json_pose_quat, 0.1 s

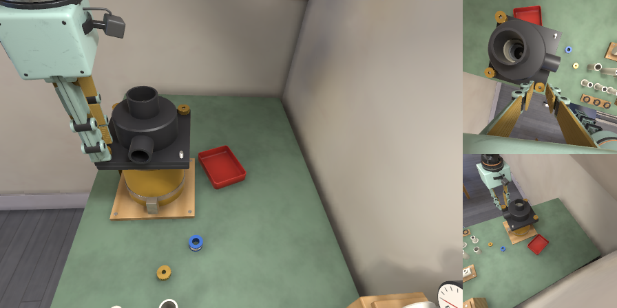R 631 -407 234, 2 -2 -100, -99 -15 -2, 35. Camera 250 -584 581, 70 -13 -70, -10 -99 9
{"arm": {"position": [0.631, -0.407, 0.234], "rotation": [0.001, 0.757, -0.653, 0.016], "gripper": 0.035}}

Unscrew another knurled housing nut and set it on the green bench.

{"arm": {"position": [0.631, -0.407, 0.227], "rotation": [0.002, 0.700, -0.714, 0.016], "gripper": 0.000}}
